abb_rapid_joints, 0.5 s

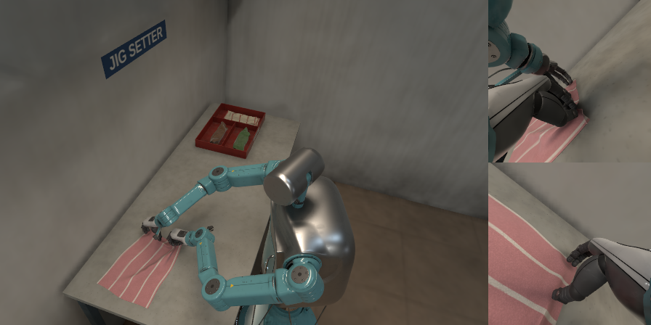R joints 76 18 -87 60 35 -71 87, 655 -181 21, 0 0 -100, 84 -54 0, 65, tips 15 7 125, 21 87 125, 4 87 126. L joints 69 -1 -94 76 9 -58 78, 539 -133 30, 27 -12 -96, -88 37 -29, 0, tips 15 -43 123, 20 -56 125, 4 -53 124. Torso joints 296. Base. Camera 316 723 1292, -5 -75 -66, -100 1 6
T_ROB_R: MoveAbsJ [76.1,17.6,-86.8,59.9,35.5,-70.9,87.1], vmax, fine, tool0;
T_ROB_R: g_MoveTo 64.6;
T_ROB_R: Set_thumb [14.9,7.2,124.5];
T_ROB_R: Set_index [21.4,86.7,125.4];
T_ROB_R: Set_middle [3.8,86.9,125.6];
T_ROB_L: MoveAbsJ [68.6,-1.0,-94.1,75.7,9.0,-57.5,78.2], vmax, fine, tool0;
T_ROB_L: g_MoveTo 0.0;
T_ROB_L: Set_thumb [15.4,-42.7,122.5];
T_ROB_L: Set_index [20.2,-56.1,124.7];
T_ROB_L: Set_middle [4.2,-53.5,124.2];
Set_torso [296.1];
Set_base [0.0,0.0,0.0];

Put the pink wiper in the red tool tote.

T_ROB_R: MoveAbsJ [74.9,16.8,-87.4,58.8,34.0,-70.4,87.9], vmax, fine, tool0;
T_ROB_R: g_MoveTo 64.8;
T_ROB_R: Set_thumb [15.0,6.9,124.5];
T_ROB_R: Set_index [21.3,86.9,125.3];
T_ROB_R: Set_middle [3.8,87.1,125.6];
T_ROB_L: MoveAbsJ [68.6,-1.1,-94.1,75.4,9.0,-57.4,78.1], vmax, fine, tool0;
T_ROB_L: g_MoveTo 0.4;
T_ROB_L: Set_thumb [17.3,-60.5,114.5];
T_ROB_L: Set_index [19.6,-42.7,119.2];
T_ROB_L: Set_middle [4.7,-49.7,121.9];
